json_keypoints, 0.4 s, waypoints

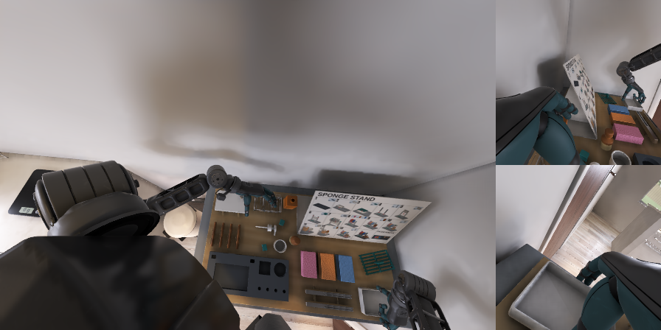R 455 -507 41, 0 0 -100, -71 -71 0, 91, tips 15 -7 124, 24 97 125, 6 101 125, -10 40 66. L 297 87 211, -15 -67 -73, -92 36 -15, 96, tips 15 12 123, 21 -106 124, 4 -106 125, -13 -107 122. Base. Camera 197 45 887, 25 30 -92, 77 -64 0
{"right": {"points": [455.1, -506.3, 160.6, 494.4, -467.3, 40.4, 415.6, -546.2, 40.7], "thumb": [15.1, -7.2, 124.1], "index": [23.7, 97.3, 125.3], "middle": [6.1, 101.3, 125.3], "ring": [-10.0, 40.3, 66.0]}, "left": {"points": [314.3, 167.1, 298.7, 243.3, 107.7, 202.8, 350.1, 65.9, 219.8], "thumb": [15.1, 12.0, 123.1], "index": [21.1, -105.7, 124.2], "middle": [4.0, -106.2, 125.3], "ring": [-12.5, -106.9, 121.5]}, "base": [0.0, 0.0, 0.000]}

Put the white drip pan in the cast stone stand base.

{"right": {"points": [454.5, -507.5, 160.7, 487.3, -473.7, 40.9, 421.6, -539.9, 40.5], "thumb": [15.1, -5.9, 124.4], "index": [23.7, 96.1, 124.9], "middle": [6.0, 92.9, 125.3], "ring": [-10.1, 39.9, 66.5]}, "left": {"points": [313.8, 166.9, 298.4, 242.8, 107.5, 202.5, 349.6, 65.6, 219.5]}, "base": [-0.5, -0.7, 0.000]}
